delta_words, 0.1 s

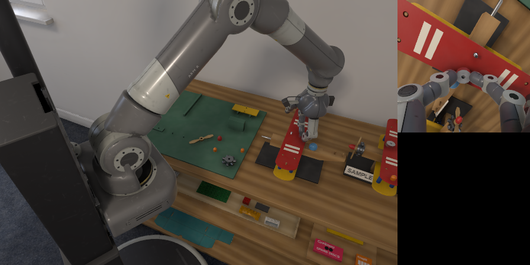R 360 710 775, 0 100 0, -1 0 100, 18, tips 0 -23 175, 30 118 163, 0 19 177, -30 118 163. Base. Camera 1636, -1 67 74, 100 2 0

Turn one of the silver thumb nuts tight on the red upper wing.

R left 1 down 2 cw 24 close 15t500521492i500492506m500468485r500492506
